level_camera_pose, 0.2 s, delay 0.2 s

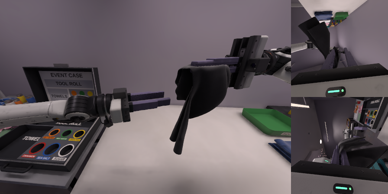R 130 56 246, -97 0 -23, 4 99 -14, 4. L 60 168 285, 98 0 22, -22 2 97, 40. Base. Head 12 30. Camera 1390, 0 50 87, 100 0 0
R532514312403500477504599486004 L515542321598500522478502597040 B500500500 E500500

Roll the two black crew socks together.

R530512309403500477503599487000
